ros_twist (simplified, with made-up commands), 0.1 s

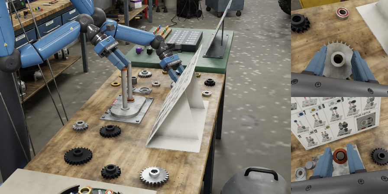R 477 -5 220, 73 -9 -68, -13 -99 0, 32. L 654 323 41, 63 -38 -68, -51 -86 0, 54. Base. Camera 941 -1332 734, -25 87 -43, 96 26 -2

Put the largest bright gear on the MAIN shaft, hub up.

right_twist: {linear: {x: -0.004, y: 0.000, z: -0.074}, angular: {x: 0.00, y: 0.00, z: 0.00}}
right_gripper: {position: 0.000}
left_twist: {linear: {x: 0.000, y: 0.000, z: -0.020}, angular: {x: 0.00, y: 0.00, z: 0.00}}
left_gripper: {position: 0.014}
cmd_vel: {linear: {x: 0.000, y: 0.000}, angular: {z: 0.00}}
